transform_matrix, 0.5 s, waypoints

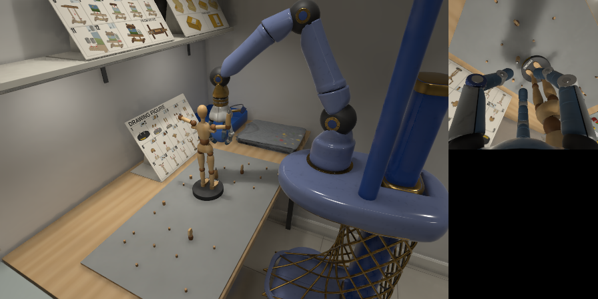R 474 26 1012, 0 0 -100, -13 99 0, 40, tips 0 -28 146, 24 14 147, -24 14 147. Base. Camera 81 891 1514, 35 -79 -50, -92 -39 -3
matrix: -0.991 -0.134 0.003 0.474 -0.134 0.991 -0.001 0.026 -0.003 -0.002 -1.000 1.012; gripper: 0.040; thumb: 0.000 -0.028 0.146; index: 0.024 0.014 0.147; middle: -0.024 0.014 0.147
base: 0.000 0.000 0.000

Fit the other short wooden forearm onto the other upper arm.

matrix: -1.000 0.004 0.005 0.508 0.004 1.000 -0.001 0.029 -0.005 -0.001 -1.000 0.884; gripper: 0.039; middle: -0.025 0.014 0.147
